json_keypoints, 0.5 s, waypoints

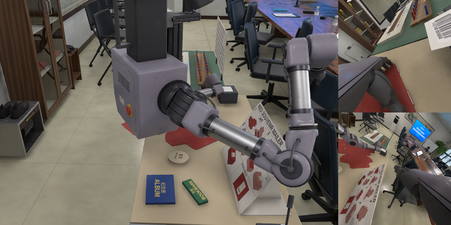R 382 -338 1231, -3 -1 -100, 69 72 -3, 30, tips 55 104 74, 30 143 97, 5 153 102, -20 145 97, -45 123 84. L 558 523 781, -4 0 -100, 21 -98 -1, 96, tips 14 29 112, 28 -122 113, 5 -124 113, -18 -120 113, -42 -113 96. Base. Camera -391 -968 1664, 39 79 -47, 90 -44 1
{"right": {"points": [385.3, -336.6, 1351.1, 364.6, -355.4, 1231.8, 398.9, -319.7, 1230.5], "thumb": [55.4, 103.7, 74.3], "index": [30.3, 143.0, 97.0], "middle": [5.0, 153.3, 102.0], "ring": [-20.1, 144.7, 97.5], "little": [-44.6, 123.4, 84.1]}, "left": {"points": [563.7, 523.4, 900.7, 570.6, 466.5, 780.4, 546.4, 580.0, 781.3], "thumb": [14.3, 29.5, 111.8], "index": [27.8, -121.9, 113.5], "middle": [5.0, -123.7, 113.2], "ring": [-17.6, -120.4, 112.9], "little": [-42.1, -112.7, 95.6]}, "base": [0.0, 0.0, 0.000]}

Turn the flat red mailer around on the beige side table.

{"right": {"points": [384.5, -336.7, 1350.9, 363.6, -355.7, 1231.7, 398.2, -319.8, 1230.3], "thumb": [56.1, 104.1, 74.4], "index": [30.0, 143.2, 96.9], "ring": [-20.2, 144.5, 97.8], "little": [-44.3, 123.2, 84.6]}, "left": {"points": [518.6, 577.9, 895.8, 541.5, 524.0, 776.0, 485.5, 625.6, 775.8], "thumb": [16.1, 25.4, 114.8], "index": [27.9, -119.4, 114.8], "middle": [5.0, -123.0, 114.1], "ring": [-17.8, -119.8, 113.1], "little": [-42.3, -112.6, 95.6]}, "base": [0.1, -0.1, 0.000]}
